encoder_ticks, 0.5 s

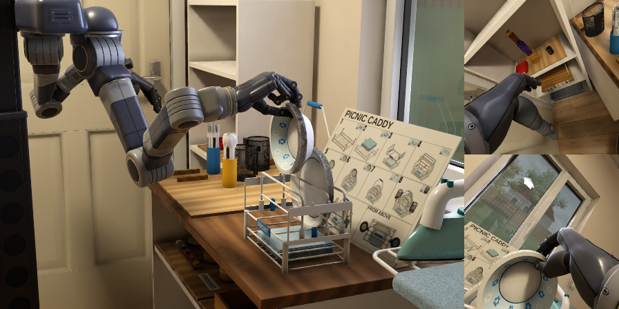R joints 78 41 18 82 79 -84 -60, 314 -673 319, 83 -20 -53, 51 -12 85, 8, tips 15 35 125, 23 58 125, 6 58 126, -10 43 56, -22 42 50. L joints 69 50 -74 131 38 -98 38, 405 220 177, 0 0 -100, -100 0 0, 96, tips 15 12 123, 21 -106 124, 4 -106 125, -13 -107 122, -28 -104 102. Torso joints 560. Base. Camera -526 -1711 530, 54 81 -23, 83 -55 0
2934,2516,2258,2979,2941,1097,1365,8,15,35,125,23,58,125,6,58,126,-10,43,56,-22,42,50,2828,2619,1202,3539,2478,935,2484,96,15,12,123,21,-106,124,4,-106,125,-13,-107,122,-28,-104,102,560,0,0,2048

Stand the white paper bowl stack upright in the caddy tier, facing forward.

2924,2462,2275,2947,2966,1109,1276,0,17,53,118,22,50,123,6,50,123,-11,43,56,-21,41,51,2829,2619,1202,3539,2477,935,2484,96,15,12,123,21,-106,124,4,-106,125,-13,-107,122,-28,-104,102,560,0,0,2048
